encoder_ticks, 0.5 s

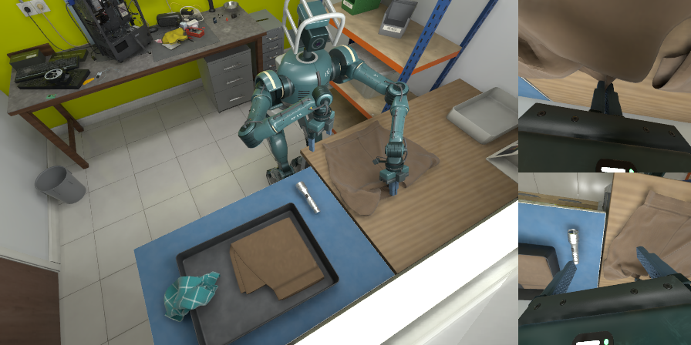R joints 97 40 -62 110 100 -113 52, 408 -156 239, 15 6 -99, -35 93 0, 110. L joints 92 14 -102 59 75 -58 48, 689 81 40, 52 -5 -86, 8 100 -1, 4. Torso joints 284. Base. Camera 905 -645 1021, -50 21 -84, 44 90 -4
3147,2507,1348,3304,3182,766,2634,110,3089,2207,889,2719,2898,1391,2597,4,284,0,0,2048

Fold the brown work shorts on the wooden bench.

3147,2507,1348,3304,3182,766,2634,110,3062,2208,890,2668,2840,1479,2590,6,284,0,0,2048
